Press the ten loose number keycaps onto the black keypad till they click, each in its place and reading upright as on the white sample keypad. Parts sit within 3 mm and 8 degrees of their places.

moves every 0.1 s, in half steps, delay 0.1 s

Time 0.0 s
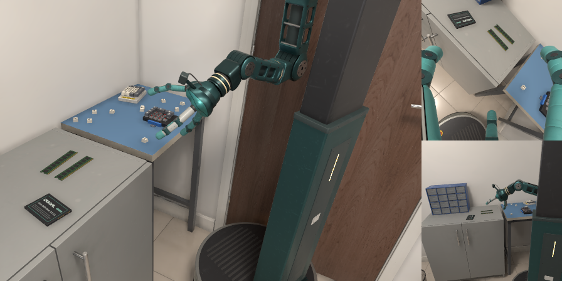C532 R483606446423563503504501600148t500416653i573542653m427542653e574580509

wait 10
B500500502
B500500508
B500500516
B500500525
B500500533
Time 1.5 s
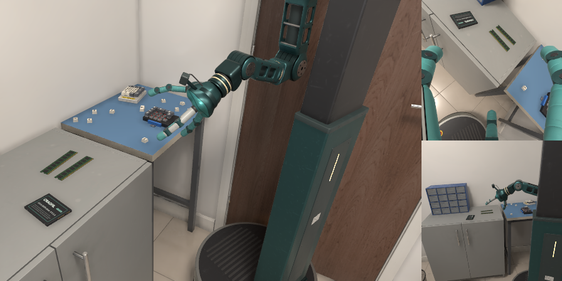C532 R484606444422563501502501600148t500416653i573542653m427542653e574580509

B500500540
R502500499 B500500547
B500500553
B500500560
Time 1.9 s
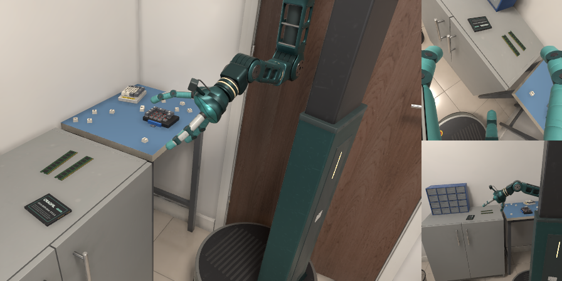C532 R489606434423563493492501600148t500416653i573542653m427542653e572580508

B500500566
B500500571
R500500497 B500500576
B500500579
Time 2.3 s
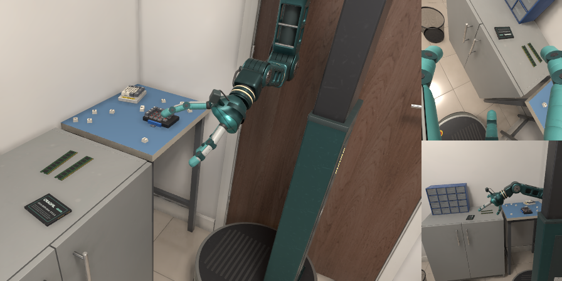C532 R501606418425563479473501596148t500416653i573542653m427542653e568580506

B500500582
B500500585
B500500587
B500500588
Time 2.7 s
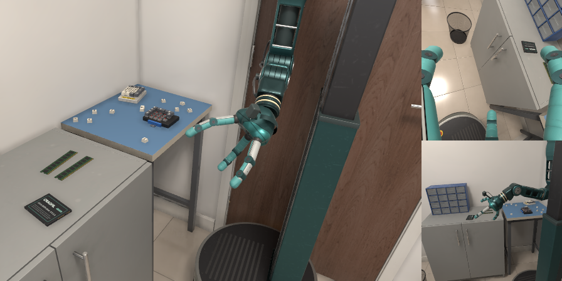C532 R519606401432563462451501587148t500416653i573542653m427542653e563580502

B500500588
B500500587
B500500586
B500500584
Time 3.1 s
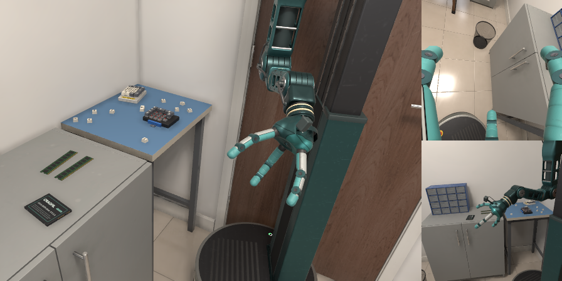C532 R542606388444563446431501572148t500416653i573542653m427542653e560580497

B500500581
B500500577
B500500572
B500500567
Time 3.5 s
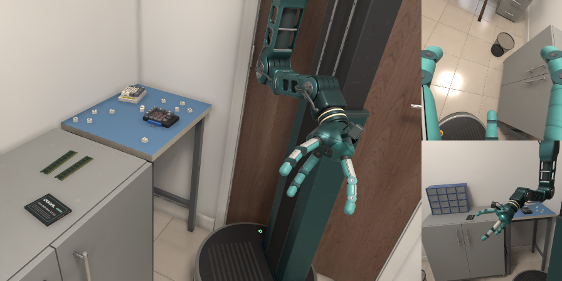C532 R566606382458563435416501554148t500416653i573542653m427542653e558580492

R498500501 B500500562
B500500556
B500500549
B500500542
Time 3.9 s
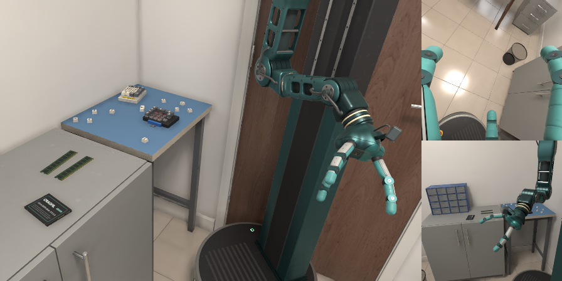C532 R585606382471563428408501538148t500416653i573542653m427542653e557580488

B500500535
B500500527
B500500518
R497500500 B500500510
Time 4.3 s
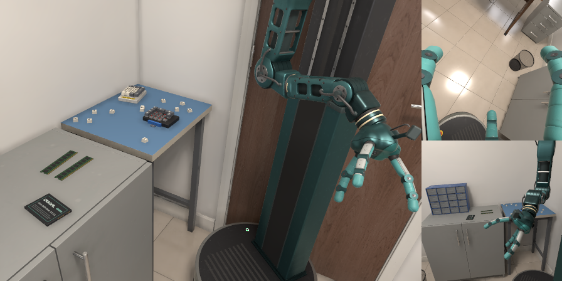C532 R596606383479563425404501528148t500416653i573542653m427542653e557580486

B501500501
B503500490
B506500476
B510500462
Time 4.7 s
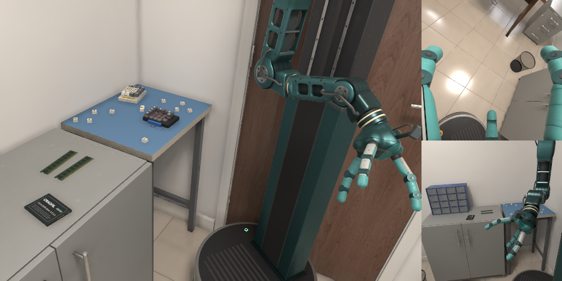C532 R596606383479563425404501527148t500416653i573542653m427542653e556580486

R496500498 B514499451
B517499441
B519499432
B520499426
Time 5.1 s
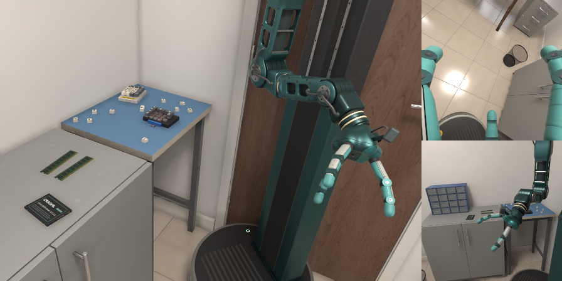C532 R578606379470563429408501540148t500416653i573542653m427542653e552580487

B522498422
B522498420
R498500501 B523498420
B522498423
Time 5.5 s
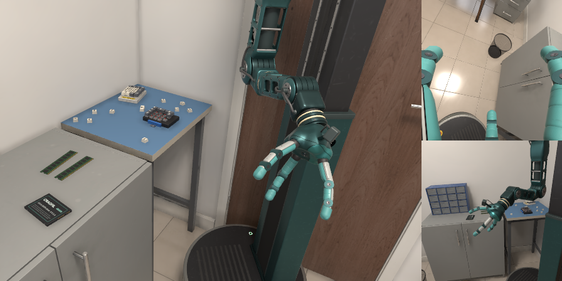C532 R542606379453563438421501561148t500416653i573542653m427542653e543580490

B520498429
B518499436
R503498500 B516499445
B513499454
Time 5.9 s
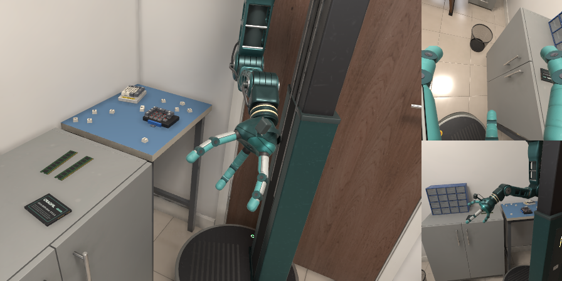C532 R513606386442563449435501576148t500416653i573542653m427542653e537580494

B509499465
B506499479
R504500499
hold
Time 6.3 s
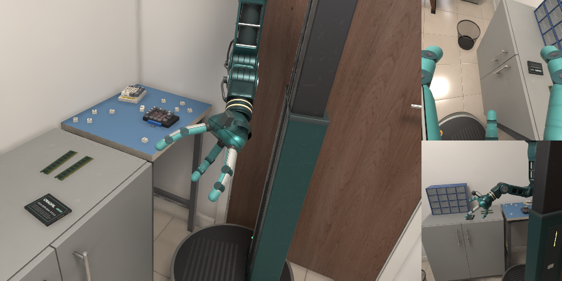C532 R502606390438563454442501581148t500416653i573542653m427542653e535580496

hold
hold
R500500500
hold
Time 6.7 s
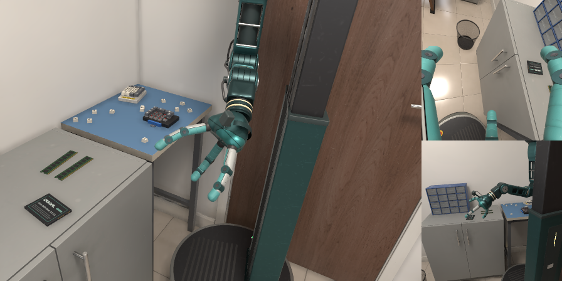C532 R502606390437563454442501581148t500416653i573542653m427542653e535580496

hold
hold
B500500500
R500502500
